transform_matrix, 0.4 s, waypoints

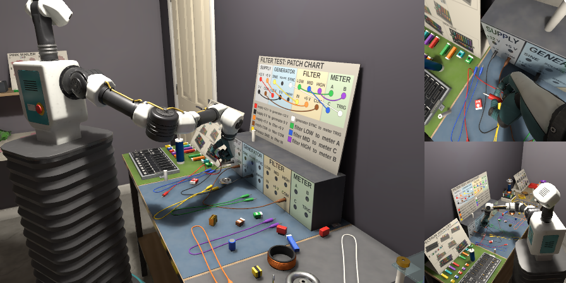R 365 -480 129, -31 66 -69, 77 -25 -59, 1, tips 18 35 106, 19 55 108, 7 45 63, -10 43 56, -22 42 51. Base. Camera -728 -1186 637, 80 52 -32, 53 -84 -3
matrix: 0.561 0.769 -0.306 0.365 0.707 -0.253 0.660 -0.480 0.431 -0.587 -0.686 0.129; gripper: 0.001; thumb: 0.018 0.035 0.106; index: 0.019 0.055 0.108; middle: 0.007 0.045 0.063; ring: -0.010 0.043 0.056; little: -0.022 0.042 0.051
base: 0.000 0.000 0.000

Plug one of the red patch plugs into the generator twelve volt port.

matrix: 0.837 0.544 -0.056 0.396 0.466 -0.655 0.594 -0.503 0.287 -0.523 -0.802 0.092; gripper: 0.000; thumb: 0.020 0.052 0.095; index: 0.023 0.038 0.095; middle: 0.007 0.045 0.062; ring: -0.010 0.044 0.056
